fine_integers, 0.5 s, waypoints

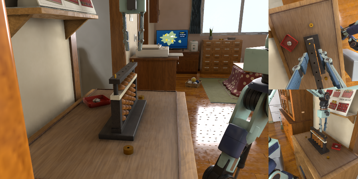R 376 -397 270, 0 -1 -100, -77 63 -1, 37. Base. Camera 846 346 339, -51 -81 -27, -84 54 -2
37623,-39660,27002,13435,-28371,110,3672,0,0,0

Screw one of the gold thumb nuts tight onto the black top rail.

30643,-46283,19100,14029,-28037,48,3673,-5,-7,0
